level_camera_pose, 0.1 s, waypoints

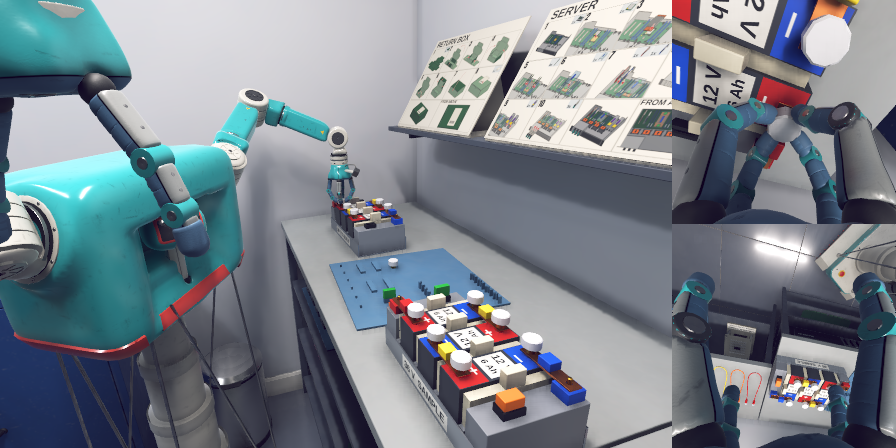R -151 66 207, -1 100 0, 27 0 96, 126, tips 0 -73 123, 72 0 123, 0 72 123, -72 0 123. L -4 353 1288, 0 100 0, -13 0 -99, 19, tips 0 17 122, 16 0 122, 0 -16 121, -16 0 122. Base. Camera 1341, -2 32 95, 100 7 0
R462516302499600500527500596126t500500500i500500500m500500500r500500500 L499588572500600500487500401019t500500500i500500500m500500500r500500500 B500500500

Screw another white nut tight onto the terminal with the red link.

L499588572500600500443500418005t500476483i467500473m500531477r534500473 B501500500
